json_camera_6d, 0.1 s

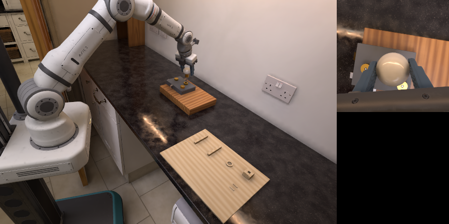R 109 -230 1115, 17 59 79, 76 43 -48, 52. Base. Camera 631, 7 -80 -60
{"arm": {"position": [0.109, -0.230, 1.115], "rotation": [0.627, -0.683, 0.374, 0.761, 0.434, -0.482], "gripper": 0.052}, "base": [0.000, 0.000, 0.000]}

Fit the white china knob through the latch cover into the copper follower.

{"arm": {"position": [0.109, -0.221, 1.122], "rotation": [0.626, -0.682, 0.377, 0.761, 0.431, -0.485], "gripper": 0.036}, "base": [0.000, 0.000, 0.000]}
